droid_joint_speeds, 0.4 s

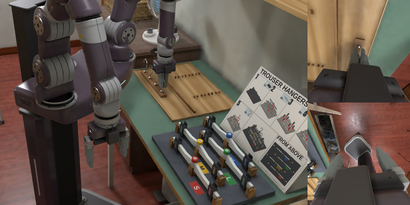R joints 20 10 16 131 0 23 11, 310 -278 212, 0 0 -100, -52 -85 0, 94. L joints 68 16 55 106 -1 3 -106, 154 425 66, 0 0 -100, -63 -78 0, 7. Torso joints 763. Base. Camera 780 -980 931, -36 76 -53, 89 46 6

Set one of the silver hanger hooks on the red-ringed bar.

[0.00, 0.00, 0.00, 0.00, 0.00, 0.00, 0.00, 0.00, -0.01, -0.13, -0.06, 0.10, 0.00, 0.08, 0.00, 1.00, 0.000, 0.000, 0.000, 0.000]
